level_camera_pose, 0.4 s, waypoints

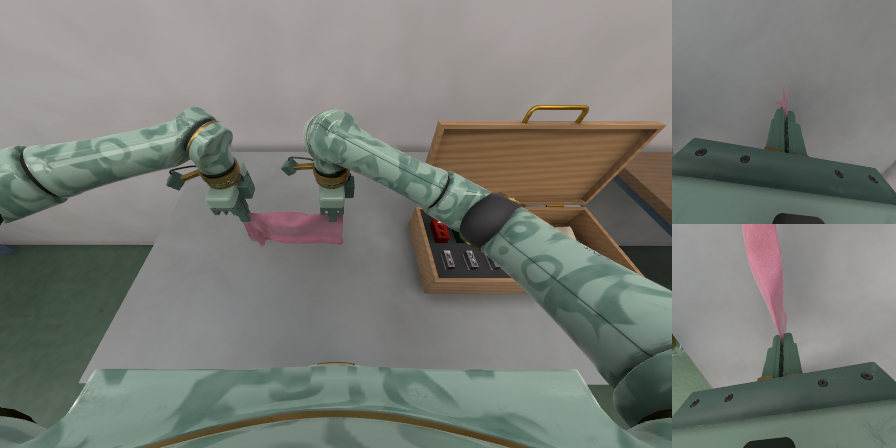R -8 423 328, 0 100 0, -1 0 100, 2. L -217 426 329, 0 100 1, 1 -1 100, 2. Base. Head 0 54. Camera 592, 0 81 58, 100 0 0
R498606332500600500499500600002 L446606332500600501501499600002 B500500500 E500500

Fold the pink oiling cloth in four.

R498606332500600500499500600005 L446606332500600501501499600000 E499500
